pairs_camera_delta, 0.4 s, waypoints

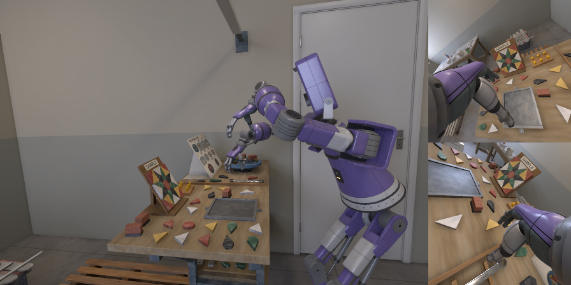R 124 156 1464, 6 99 15, -88 12 -46, 78, tips 15 0 125, 24 93 126, 6 93 126, -10 40 66. L 127 -39 1164, 5 99 15, 99 -7 13, 96, tips 15 12 123, 21 -106 124, 4 -106 125, -13 -107 122. Base. Camera 480, -5 -99 -15

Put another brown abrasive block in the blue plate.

R: position x=-41 y=+40 z=-103 rotation rx=-1.7 ry=-27.9 rz=-3.8 grip=-1 thumb thumb_x=+0 thumb_y=+0 thumb_z=+0 index index_x=+0 index_y=+0 index_z=+0 middle middle_x=+0 middle_y=+0 middle_z=+0 ring ring_x=+0 ring_y=+0 ring_z=+0 | L: position x=+0 y=+0 z=+0 | base forward=+0 left=+0 turn_left=+0.0
